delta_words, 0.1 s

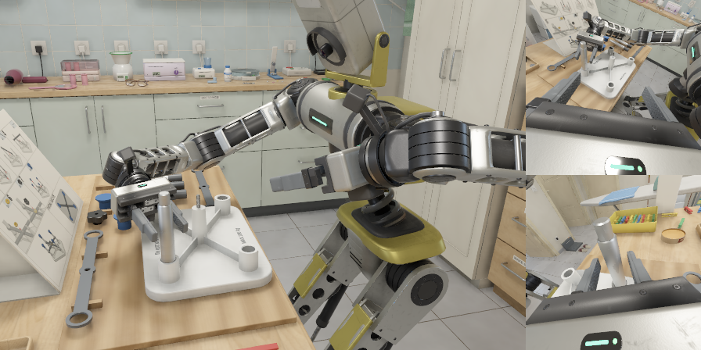R -162 372 706, 60 26 -76, -78 -1 -62, 48. L 71 231 616, -60 41 69, 75 0 66, 110. Base. Camera 507, 1 35 94, 100 -2 0

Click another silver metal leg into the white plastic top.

R left 12 up 10 away 15 B500500500
